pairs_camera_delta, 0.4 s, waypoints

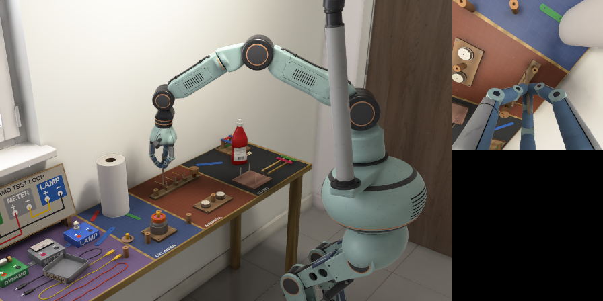R -224 47 1988, -7 90 44, -77 -33 54, 0, tips 0 -8 146, 6 4 146, -6 4 146. Camera 1021, 0 -91 -42

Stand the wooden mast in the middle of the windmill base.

position x=+140 y=+3 z=-33 rotation rx=+0.6 ry=+0.2 rz=-0.6 thumb thumb_x=+0 thumb_y=+12 thumb_z=-7 index index_x=-15 index_y=-9 index_z=-10 middle middle_x=+15 middle_y=-9 middle_z=-10
